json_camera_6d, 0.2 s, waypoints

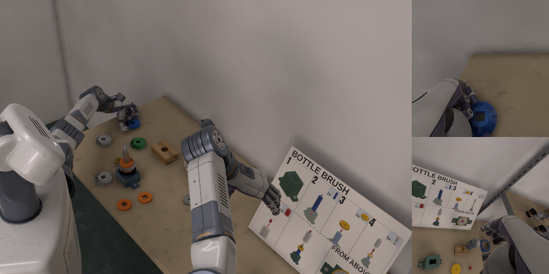R 92 153 1213, -3 76 65, 99 -6 11, 96, tips 15 -12 123, 21 106 124, 4 106 125, -13 107 122, -28 104 102. L -278 -48 2061, 37 79 49, -34 60 -72, 35, tips 15 -12 112, 15 -81 112, 6 -43 74, -10 -41 66, -21 -39 60. Base. Camera 2116, 3 -76 -65
{"right": {"position": [0.092, 0.153, 1.213], "rotation": [-0.121, -0.649, 0.751, 0.992, -0.056, 0.112], "gripper": 0.096, "thumb": [0.015, -0.012, 0.123], "index": [0.021, 0.106, 0.124], "middle": [0.004, 0.106, 0.125], "ring": [-0.013, 0.107, 0.122], "little": [-0.028, 0.104, 0.102]}, "left": {"position": [-0.278, -0.048, 2.061], "rotation": [0.862, -0.103, -0.496, -0.342, 0.604, -0.720], "gripper": 0.035, "thumb": [0.015, -0.012, 0.112], "index": [0.015, -0.081, 0.112], "middle": [0.006, -0.043, 0.074], "ring": [-0.010, -0.041, 0.066], "little": [-0.021, -0.039, 0.060]}, "base": [0.000, 0.000, 0.000]}

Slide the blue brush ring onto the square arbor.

{"right": {"position": [0.092, 0.153, 1.213], "rotation": [-0.121, -0.649, 0.751, 0.992, -0.056, 0.112], "gripper": 0.096, "thumb": [0.015, -0.012, 0.123], "index": [0.021, 0.106, 0.124], "middle": [0.004, 0.106, 0.125], "ring": [-0.013, 0.107, 0.122], "little": [-0.028, 0.104, 0.102]}, "left": {"position": [-0.279, -0.047, 2.062], "rotation": [0.862, -0.101, -0.496, -0.343, 0.604, -0.720], "gripper": 0.016, "thumb": [0.017, -0.023, 0.107], "index": [0.017, -0.071, 0.108], "middle": [0.006, -0.043, 0.074], "ring": [-0.010, -0.041, 0.066], "little": [-0.022, -0.039, 0.059]}, "base": [0.000, 0.000, 0.000]}
